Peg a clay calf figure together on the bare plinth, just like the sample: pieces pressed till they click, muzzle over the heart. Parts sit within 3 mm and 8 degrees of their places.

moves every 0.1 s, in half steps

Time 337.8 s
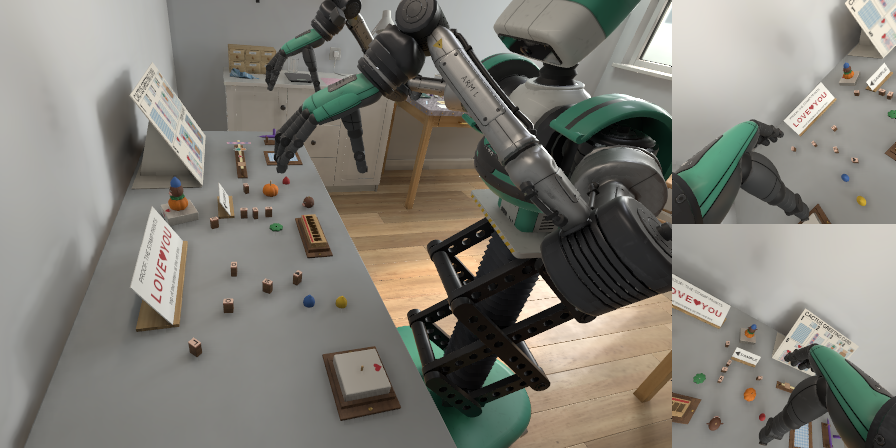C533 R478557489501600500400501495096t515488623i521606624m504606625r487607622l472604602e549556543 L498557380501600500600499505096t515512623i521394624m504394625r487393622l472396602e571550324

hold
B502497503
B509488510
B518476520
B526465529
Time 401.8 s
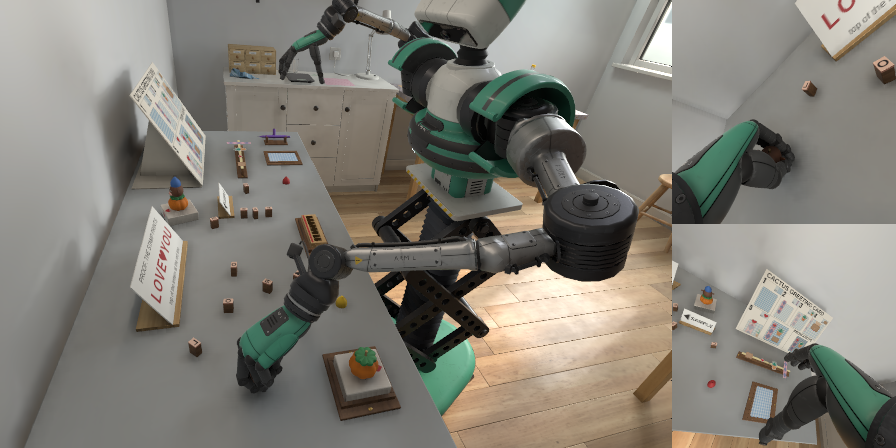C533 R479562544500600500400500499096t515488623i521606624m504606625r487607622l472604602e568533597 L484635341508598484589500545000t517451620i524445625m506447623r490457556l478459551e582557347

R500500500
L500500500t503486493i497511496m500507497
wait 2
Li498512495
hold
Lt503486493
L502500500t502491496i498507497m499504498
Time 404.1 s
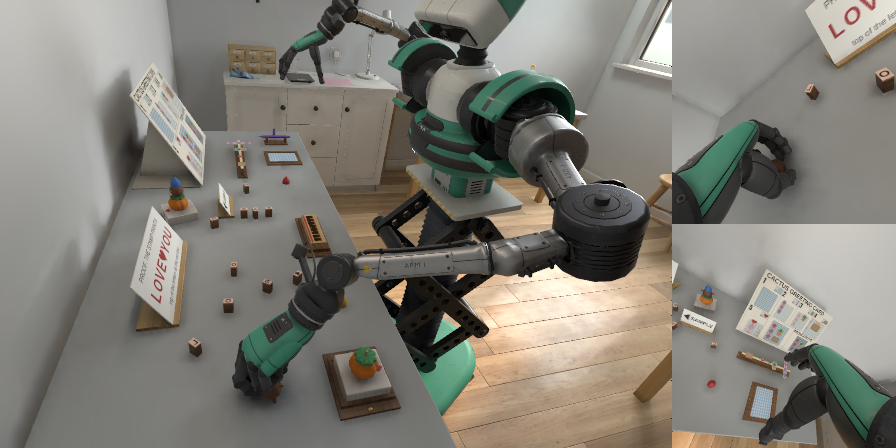C533 R479562544500600500400500499096t515488623i521606624m504606625r487607622l472604602e568533597 L484635341502600496589500545021t515470624i524432625m506435625r490460562l478461556e585556346

L502498496520500511500t500505500i500499500m500496500r500500502l501501503
L502500498516500507500t500504500m500497500r500500502
L502500498510500506500t500505500i500497500m500496500r500500502
Lt500504500i500497500m500496500r500500502l500499501
Lr500500502
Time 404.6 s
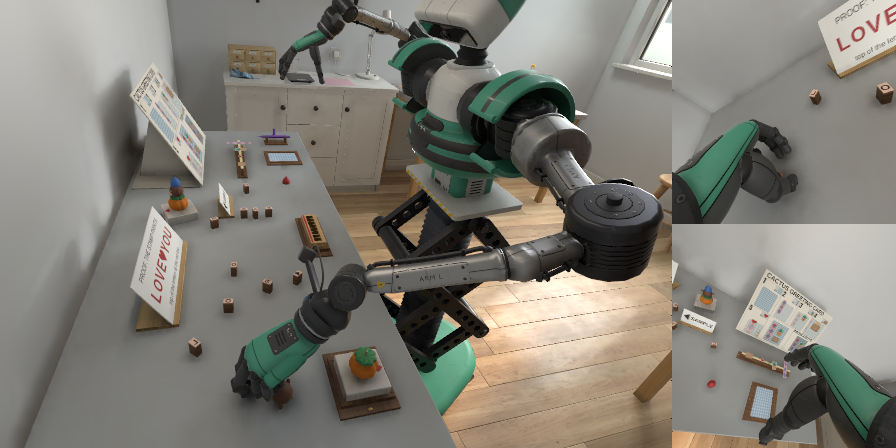C533 R479562544500600500400500499096t515488623i521606624m504606625r487607622l472604602e568533597 L484635341496600507589500545032t515477624i524430625m506430625r490460565l479462559e588556346

hold
hold
hold
hold
L500492500
L500482500
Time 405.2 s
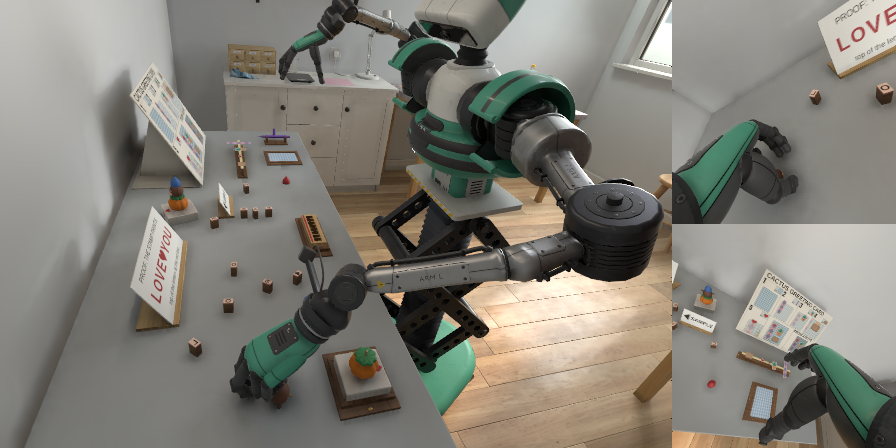C533 R479562544500600500400500499096t515488623i521606624m504606625r487607622l472604602e568533597 L484634341496600508589500545034t515478624i524429625m506428625r490460566l479461559e588555346

L500468500
L504458498t500504500i500497500m500497500
L510448496496500496500t500508500i500492500m500493500
L518446491492500494500m500493500
L522454491490500494500
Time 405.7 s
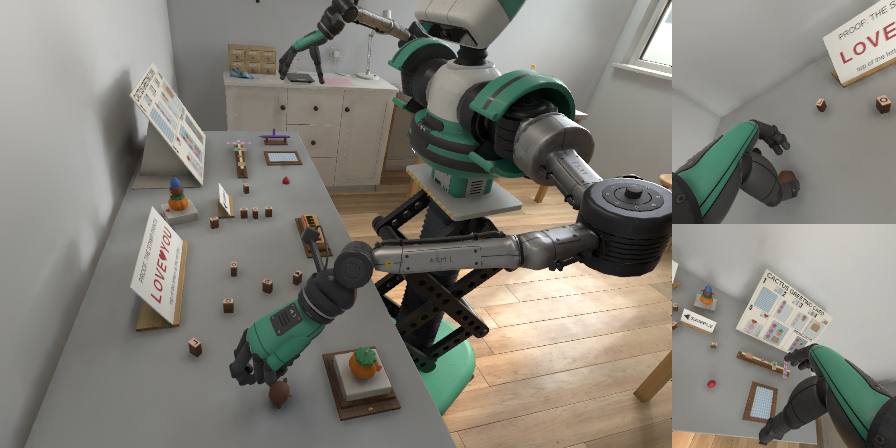C533 R479562544500600500400500499096t515488623i521606624m504606625r487607622l472604602e568533597 L486624340498600505589500545047t515484624i524422625m506422625r490460566l479461559e592553346

L526472489490500494500
L516486491
L506496496
hold
hold
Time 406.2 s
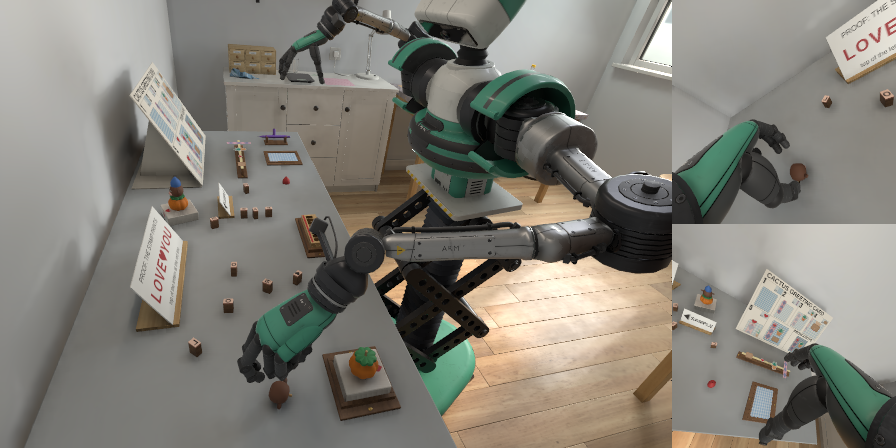C533 R479562544500600500400500499096t515488623i521606624m504606625r487607622l472604602e568533597 L489620338500600500589500545050t515486624i524421625m506421625r490460566l479461559e595551346

hold
Lt500501501i499499501m500501500
Lt500506501i498492501m499510497
Lt500515501i495483501m499529479
Lt500522499i494481499m499534460
Lt501520498i494483497m500521460
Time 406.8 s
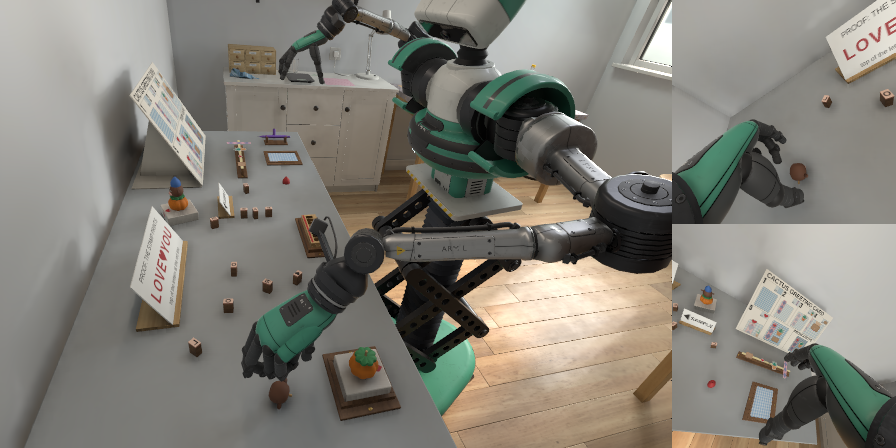C533 R479562544500600500400500499096t515488623i521606624m504606625r487607622l472604602e568533597 L489620338500600500589500545058t515500625i520404626m505449604r490460566l479461559e595551346

Lt500512498i498490498m501508472
Lt500505499i497495499m501500488
Lm500501494
hold
L500498500498504500500t500495501i500504501
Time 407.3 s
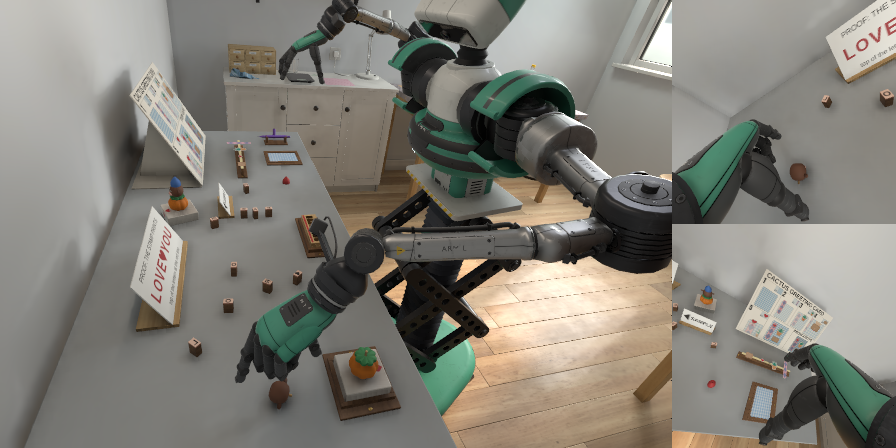C533 R479562544500600500400500499096t515488623i521606624m504606625r487607622l472604602e568533597 L489620338500600500589500545071t515512623i515395624m506456575r490460566l479461559e595551346

L500496500496512498500t500489501i500510501
L500496502492522498500t500485501i500515501
L500496502488530497500t500487500i500514500
L500496502486536497500t500488500i500513500
L500494502488538497500t500495500i500505500
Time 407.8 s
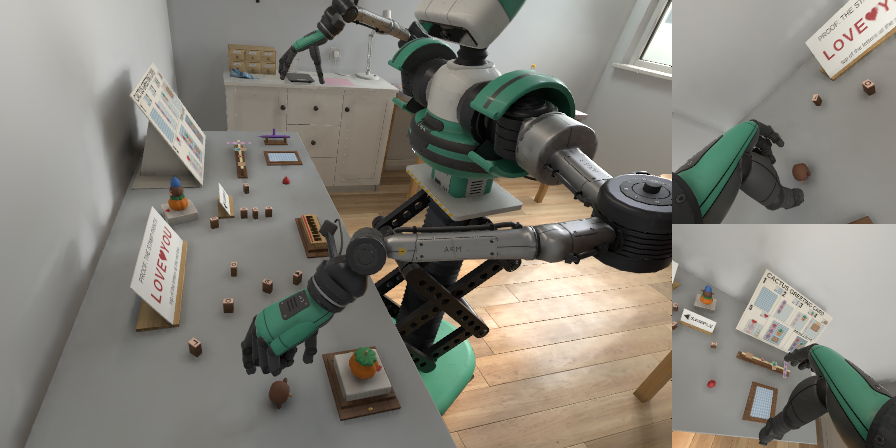C533 R479562544500600500400500499096t515488623i521606624m504606625r487607622l472604602e568533597 L489619338502600493596500527044t515494624i515414625m506457574r490460566l479461559e595551346

L500496502488538499500t501486500i501514500m500500498r500500498l500500499
L502496502486538499500t500499500i500502500m501500500r499500500l500500501
L502496502486538501500t500489499i501511499m500500499r500500499l500500499
L502496502486538501500t499502500i499496500m500500501r500500501l500500501
L502496502486538501500
